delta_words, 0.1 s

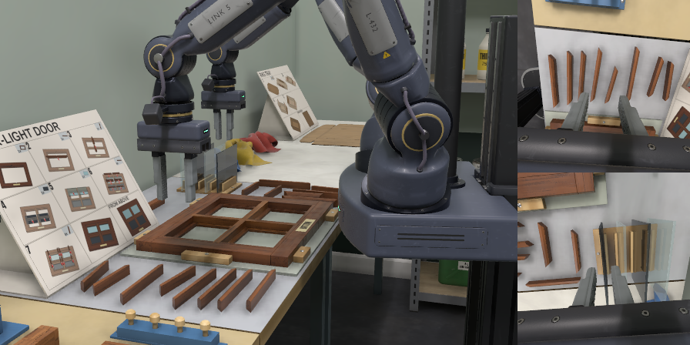R -95 303 1766, 0 100 0, -95 0 32, 20. L -139 279 1061, 1 100 0, -95 1 31, 40. Base. Camera 460, 0 22 97, 100 1 0

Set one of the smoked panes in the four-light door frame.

R left 1 down 12 away 2 tipaway 0 L right 0 B500500500
